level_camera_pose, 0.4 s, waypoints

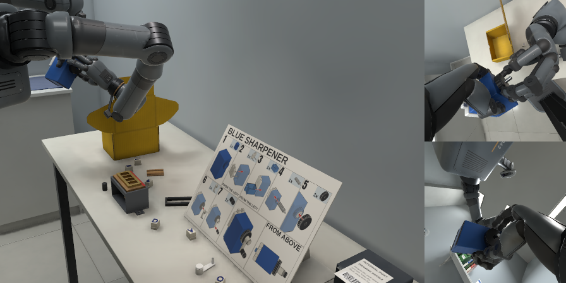R -452 300 1381, -83 -9 55, -23 -84 -49, 54, tips 17 10 124, 27 81 125, 6 82 125, -13 41 60. L -494 306 1399, -40 78 -48, -40 -62 -68, 51, tips 16 -15 124, 27 -82 125, 6 -83 125, -16 -83 121. Base. Camera 661, 1 37 93, 100 -3 0
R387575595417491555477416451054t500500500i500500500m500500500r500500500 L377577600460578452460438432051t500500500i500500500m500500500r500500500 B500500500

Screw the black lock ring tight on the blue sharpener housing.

R386575595417491554473420447037t500506500i498489500m500488500r500499507 L377576599460579453459439432036t507446476i498534491m499521494r496508499
